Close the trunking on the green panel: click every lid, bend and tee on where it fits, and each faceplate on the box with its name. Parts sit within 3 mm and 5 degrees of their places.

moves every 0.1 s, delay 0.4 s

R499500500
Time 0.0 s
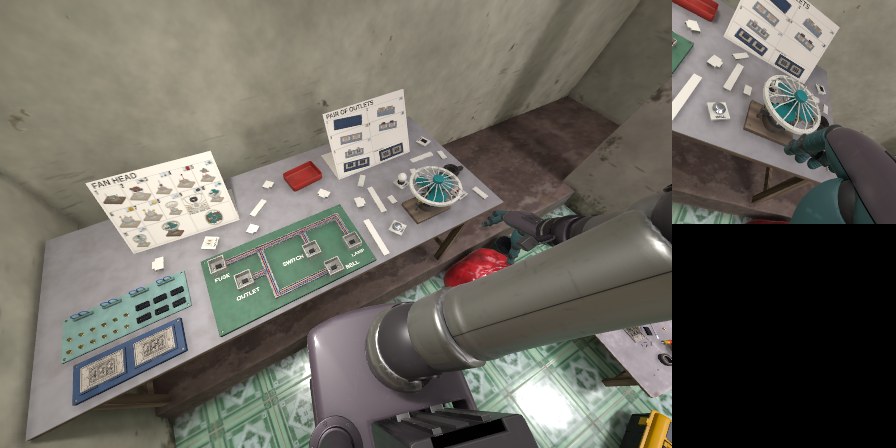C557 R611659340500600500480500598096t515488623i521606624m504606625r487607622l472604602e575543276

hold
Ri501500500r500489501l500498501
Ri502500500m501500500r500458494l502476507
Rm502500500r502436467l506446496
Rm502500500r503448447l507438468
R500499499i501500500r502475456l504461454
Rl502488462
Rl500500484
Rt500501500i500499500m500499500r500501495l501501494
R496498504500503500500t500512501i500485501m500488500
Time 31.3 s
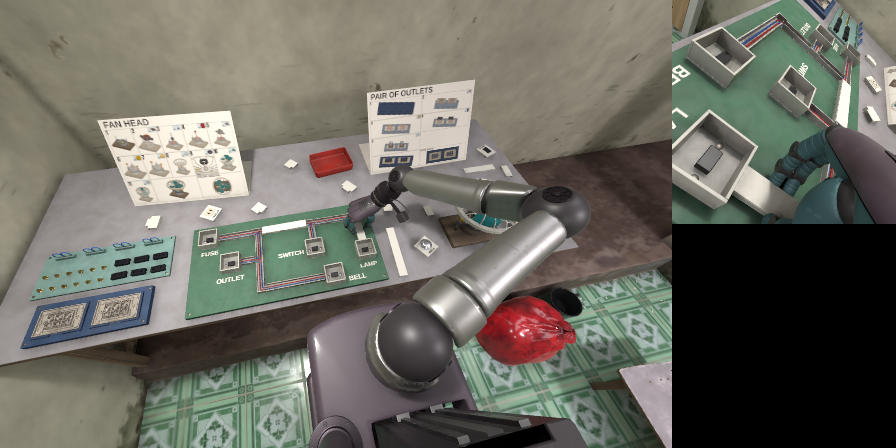C557 R521694370499600502403500477021t515526625i524562625m506562625r490543556l478541551e602604322

R500518498i495473487
R500516499
R501508499
R501502499
R501497498
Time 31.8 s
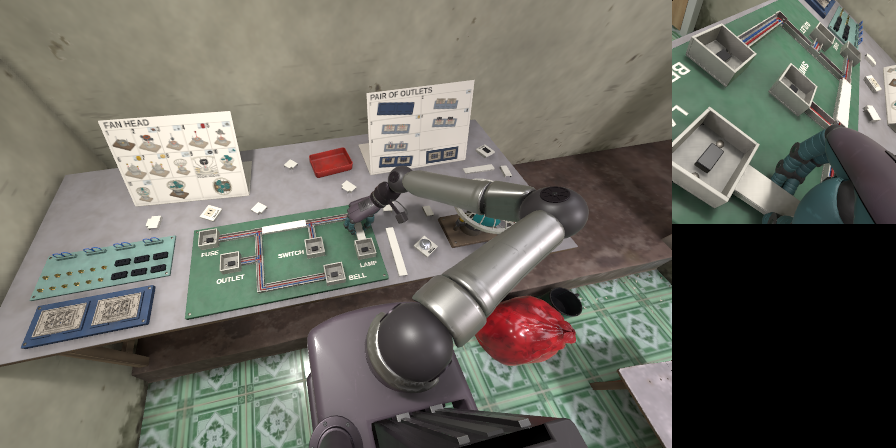C557 R521695371499600502403500477019t515527624i522561625m507561625r490543556l478541551e602605323

R501494498
R501494498
hold
hold
hold
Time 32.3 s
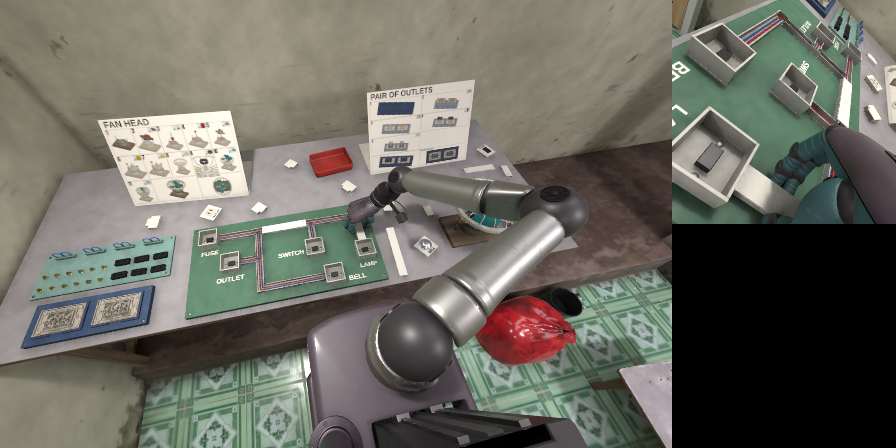C557 R521695371499600502403500477019t515526624i524561625m507561624r489543556l478541551e602604323

R500497498t503531489i498486495m498485493e501502499
R500499498t500499500i500499500m500499500
Rt500498500i500502500m500502500
R501499499t500497500i500504500m501504500
Rt500493499i500511499m500510499r500499502l500499502
R500497500t500493500i500513500m500512500r501497503l500499504
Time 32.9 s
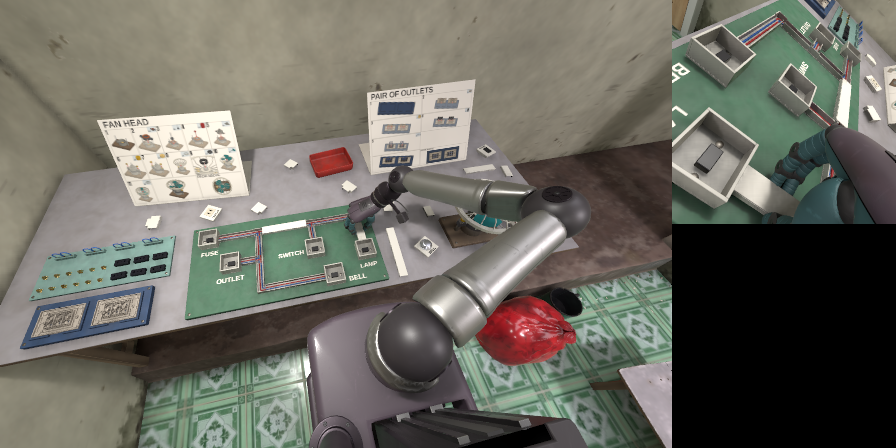C557 R521694370499600502403500477020t515526624i524561625m507561625r489543556l478541551e602604322

R500491500t500496500i500507500m499508500r500498506l500499503
R499481500t500497500i500505500m499507500r500499504l501499505
R499465501500499500500t500488500i500513500m499514500r500500503l501499504
R497449504499498500500m500513500r500500502l501499504
R495436508499497500500r500500502
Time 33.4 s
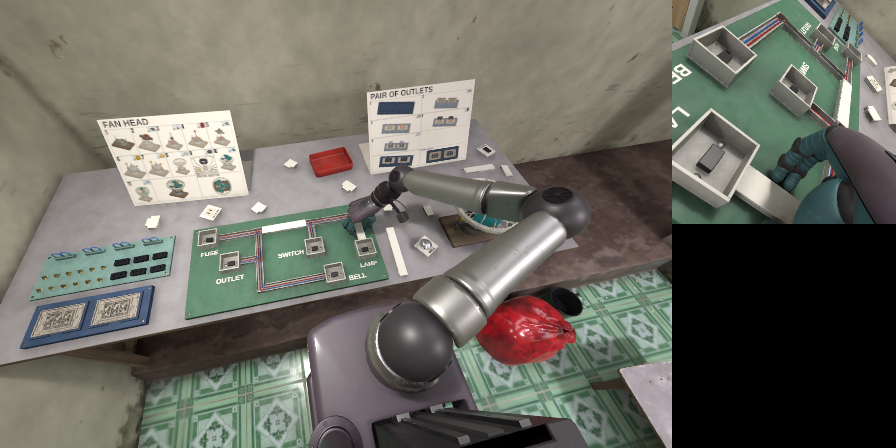C557 R521694370499600502403500477037t515519624i524572625m507571625r490541558l478540553e602604322

R494429511499496500500r500500502e491470498
R492425515500495500500r500500502e488472501
R489426519500494500500r500500502e483475507
R485432528500494500500e475480518
R480442538499493500500e467488530
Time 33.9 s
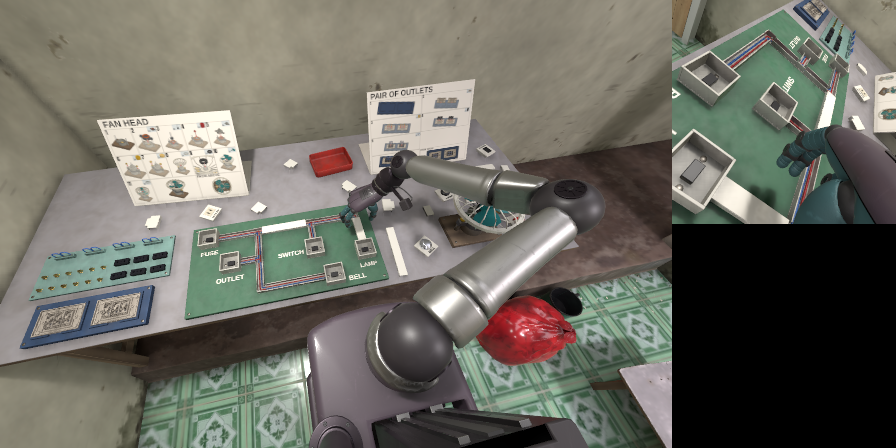C557 R521679372499600501403500475065t515507624i524587625m506587625r490540563l479539559e601596320

R476466546499494499500e462501540
R475490547499494499500
R481510537
R487517524500497500500
R494514511
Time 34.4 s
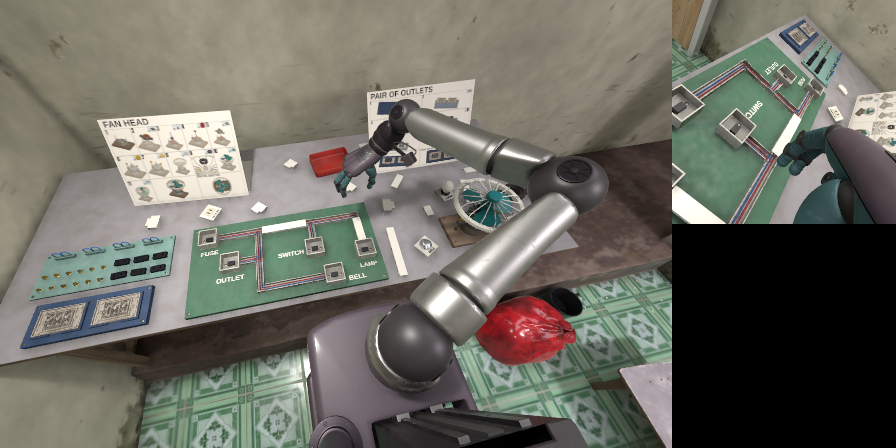C557 R516651382499600501405500468067t515505624i524587625m506588625r490540566l479539559e594586324

hold
hold
hold
hold
hold
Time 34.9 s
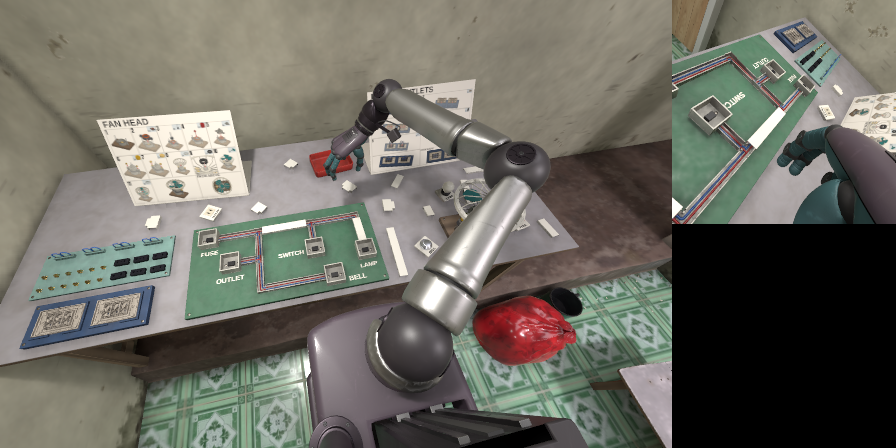C557 R509651395500600500407500462067t515505624i524588625m506588625r490540566l479539559e583591337

B500495500
B499486500
B499476500
R503499500 B498466500
B498457501
B498450501
